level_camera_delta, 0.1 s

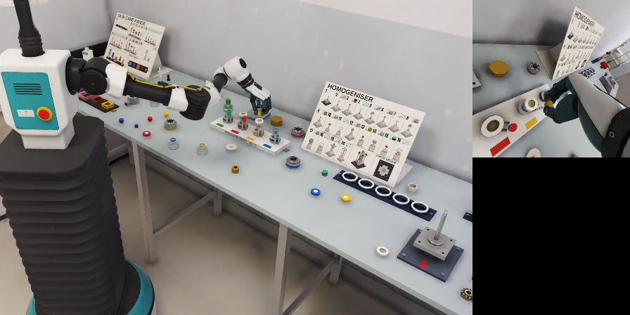R 118 870 1685, 0 100 0, 99 0 -11, 9, tips 15 33 124, 24 55 125, 7 58 126, -10 41 62, -21 40 56. Base. Camera 1017, 1 55 84, 100 -2 0

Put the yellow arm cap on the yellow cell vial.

R504514489500515500491t500504499i500499499m500498499r500500500l500500501 B500500500
